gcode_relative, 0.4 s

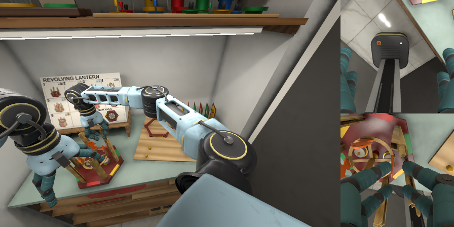R 593 -247 998, -7 4 -100, -56 -83 1, 13, tips 18 -15 131, 19 14 131, -19 14 131, -19 -15 131. L 404 -79 1114, 0 0 -100, 0 -100 0, 112, tips 19 66 131, 19 -66 131, -19 -66 131, -19 66 131. Base. Head -60 39. Camera 98 -75 1460, 39 -67 -63, -86 -50 0

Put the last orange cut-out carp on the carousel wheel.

T1 G91 G1 X-48.9 Y-69.1 Z-11.4 A-1.0 B-1.8 C-1.1 S13.2
T2 G91 G1 X-0.3 Y-0.4 Z0.1
